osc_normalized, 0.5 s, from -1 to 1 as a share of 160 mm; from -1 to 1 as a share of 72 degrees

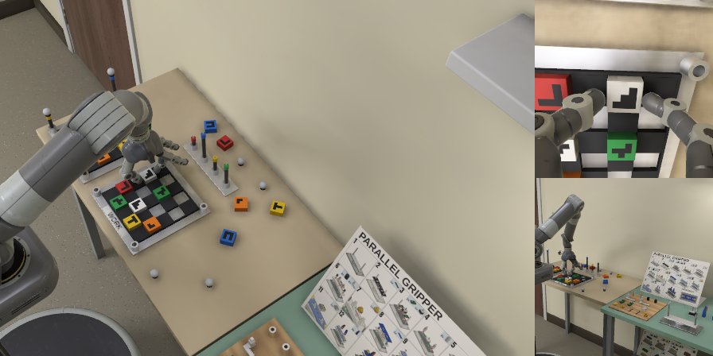R 541 135 42, 5 2 -100, 100 -9 5, 39, tips 0 -32 176, 30 117 163, 0 30 178, -30 111 168. Base. Camera 18 -880 1476, 43 43 -79, 75 -66 5

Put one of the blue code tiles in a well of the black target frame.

[0.000, 0.001, 0.011, 0.000, 0.000, 0.000, 0.35, 0.000, -0.015, -0.001, 0.000, 0.040, -0.040, 0.000, 0.019, -0.003, 0.000, 0.054, -0.043, 0.000, 0.000, 0.000]
